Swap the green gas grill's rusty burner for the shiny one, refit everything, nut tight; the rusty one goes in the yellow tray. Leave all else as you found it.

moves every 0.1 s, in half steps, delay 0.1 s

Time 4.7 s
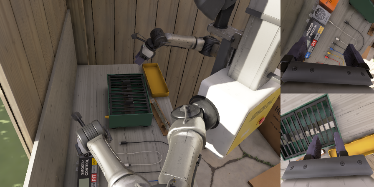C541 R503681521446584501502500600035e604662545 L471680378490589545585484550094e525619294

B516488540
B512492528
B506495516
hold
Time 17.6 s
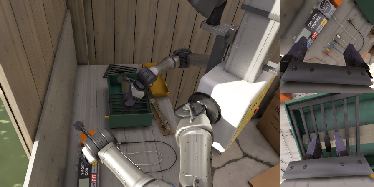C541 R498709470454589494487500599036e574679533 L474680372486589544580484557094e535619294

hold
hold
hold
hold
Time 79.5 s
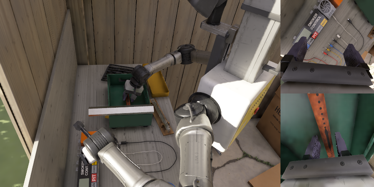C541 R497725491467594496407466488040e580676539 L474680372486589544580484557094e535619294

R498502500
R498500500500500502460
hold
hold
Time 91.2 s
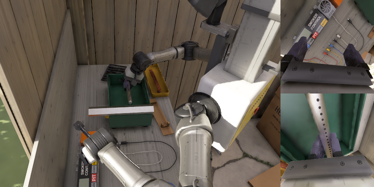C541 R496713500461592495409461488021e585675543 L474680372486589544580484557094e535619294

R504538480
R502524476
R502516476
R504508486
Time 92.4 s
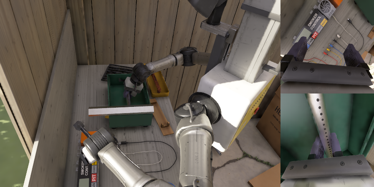C541 R496723495461592495409461488021e584680540 L474680372486589544580484557094e535619294

R500510500
R500508500
R500508500
R500508500
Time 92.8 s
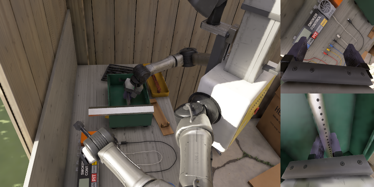C541 R496725495461592495409461488021e584681540 L474680372486589544580484557094e535619294

R500510500
R500510500
R500508500
R500510500
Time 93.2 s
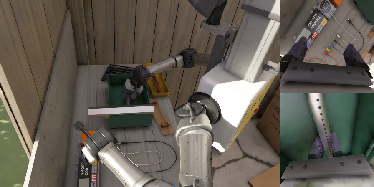C541 R496727495461592494409461488021e584682540 L474680372486589544580484557094e535619294

R500500500
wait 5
R500500500500500500517 L502500500
hold
L500500500
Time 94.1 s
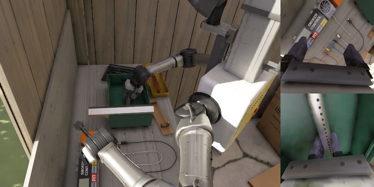C541 R496727495461592494409461488021e584682540 L475680372486589544580484557094e535619294

hold
hold
hold
hold
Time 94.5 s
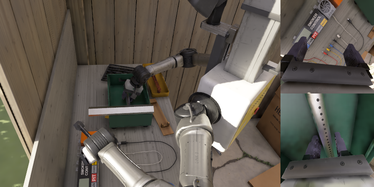C541 R496727495461592494409461488038e584682540 L475680372486589544580484557094e535619294

hold
R506486502
R512468502
R514440506502492496500
R516420510504482494500
R512412518506474492500
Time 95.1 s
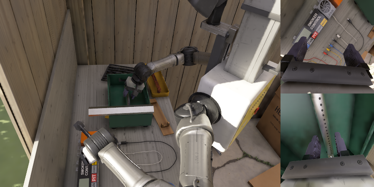C541 R499717496463593494409462484038e585675543 L475680372486589544580484557094e535619294

R512422530508470490500
R514444552508468490500
R521468572508468490500
R525488588508468490500
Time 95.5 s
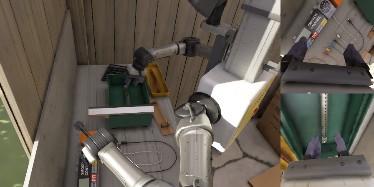C541 R502703504471595492413470461038e588664549 L474680372486589544580484557094e535619294

R527498596508466490500
R527500598508466490500
R527500598508468490500
R527502600508468490500
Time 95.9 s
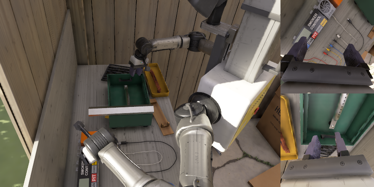C541 R508702525480598491423479439038e596660554 L475680372486589544580484557094e535619294

R527502600508466490500
R527508592510466490500
R523520582510466492500
R518540564508468492500
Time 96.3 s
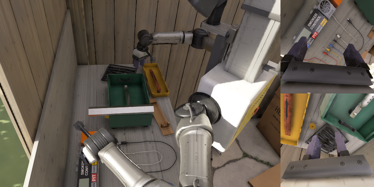C541 R513703546489599494440488421038e600658556 L475680372486589544580484557094e535619294

R514560546508468490503
R508578528510468490500
R504584514508470492500
R502568508506476494500
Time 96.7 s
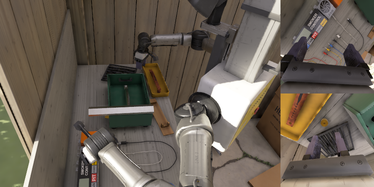C541 R516717555497600498460497408038e598663554 L475680372486589544580484557094e535619294

R502544504504486496503
R500520502502494498500
hold
hold
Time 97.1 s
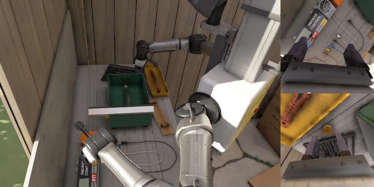C541 R516725556500600500469500405041e597666553 L475680372486589544580484557094e535619294

hold
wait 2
R500516500
R500530500
R500538498
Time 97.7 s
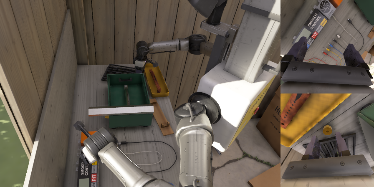C541 R516729556500600500469500405041e596667552 L475680372486589544580484557094e535619294

R500536500502498500500
R500534500
R500528500500500500500
R500516500
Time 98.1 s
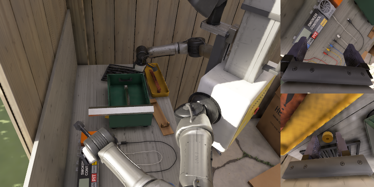C541 R516736556500600500469500405041e595671551 L475680372486589544580484557094e535619294

R500506500
hold
R500500500500500500460
hold
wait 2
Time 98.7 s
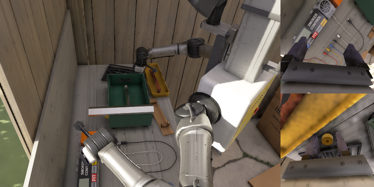C541 R516737556500600500469500405040e595671551 L475680372486589544580484557094e535619294

hold
hold
hold
hold
R500482500
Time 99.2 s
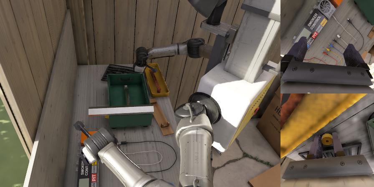C541 R516737556500600500469500405027e595671551 L475680372486589544580484557094e535619294

R500460500500498500500
R498428502500494500500
R498404500500488500500
R498392498500486500500
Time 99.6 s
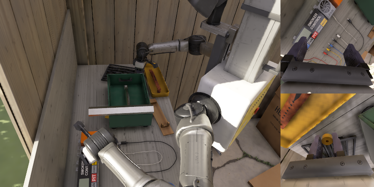C541 R516722556500600501474500403027e597664553 L475680372486589544580484557094e535619294

R494396490500486500500
R478418460500484500500
R460446430500482500500
R447476412500484498500
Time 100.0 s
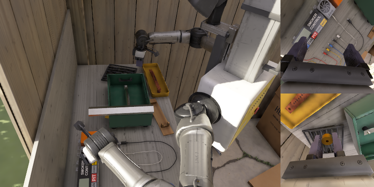C541 R511704548500600501486501401027e593655553 L475680373486589544580484557094e535619294

R443494406500486500500
R443504404500486500500
R445510408500486500500
R453536424500484500500
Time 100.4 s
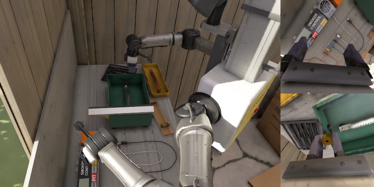C541 R499704527500600501496501400027e579656545 L475680372486589544580484557094e535619294

R466562444500484500500
R482564468500488500500
R494548488
R500524500500498502500
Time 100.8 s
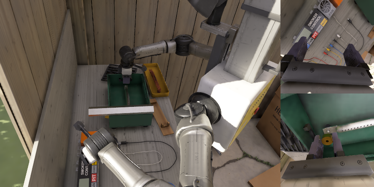C541 R495717519500600501505501400027e573662539 L475680372486589544580484557094e535619294

hold
hold
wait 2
R500504500
R500508500498500498500
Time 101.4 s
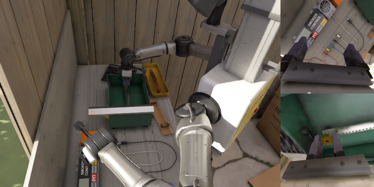C541 R495718519500600501506501400027e574663539 L475680372486589544580484557094e535619294

R500510498
R498510498
R498512500
R500510500
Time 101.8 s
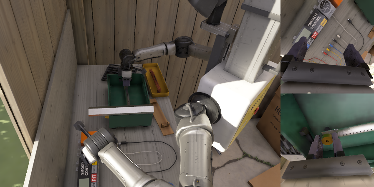C541 R494720519501600500506500400027e573664538 L475680372486589544580484557094e535619294

hold
R500502500
hold
hold
R500502500502546500500
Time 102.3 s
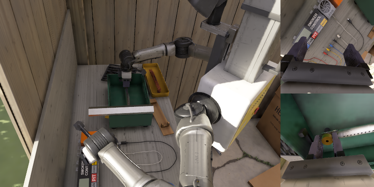C541 R494721519501600500506500400027e573664538 L475680372486589544580484557094e535619294

R500502500502592500500
R500502500500608500500
R500502500500610500500
R500502500500610500500
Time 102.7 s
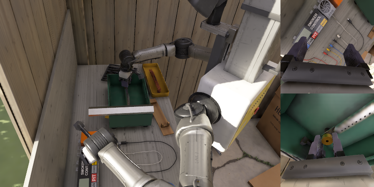C541 R494721519501600500445500416027e573666538 L475680372486589544580484557094e535619294

R500502500500610500500
R500502500500610500500e502518496
R500502500500612500500
R500502500500610500500
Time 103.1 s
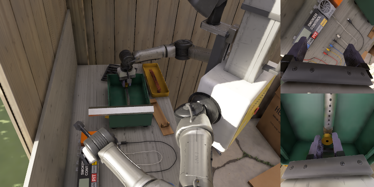C541 R494721519500600499401500483027e574669537 L475680372486589544580484557094e535619294

R500502500500610500500
R500502500500610500500
R500502500500610500500
R500502500500610500500
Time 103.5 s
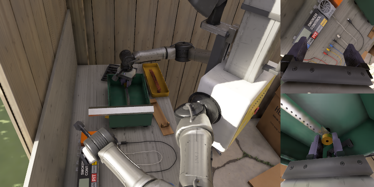C541 R494721519500600499421500561027e574672537 L475680372486589544580484557094e535619294

R500502500500610500500e502520494
R500500500500608500500
R500500500500610500500
R500500500500610500500
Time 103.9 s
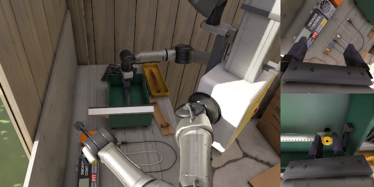C541 R494721519499600500491500600027e575675536 L475680372486589544580484557094e535619294

R500500500500610500500
R500500500500610500500
R500500500500610500500e502524488
R500500500500608500500
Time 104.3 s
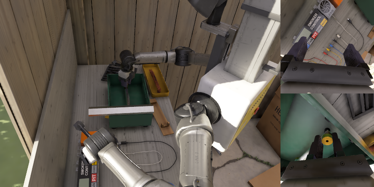C541 R494721519499600500567500574027e575679534 L475680372486589544580484557094e535619294

R500500500500610500500
R500500500500610500500
R500500500500610500500
R500500500500610500500
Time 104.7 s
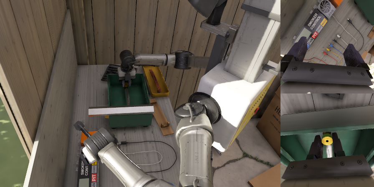C541 R494721519500600501600500501027e575684531 L475680372486589544580484557094e535619294

R500500500500610500500
R500500500500608500500
R500500500500602500510e498526480
R500500500500564500508
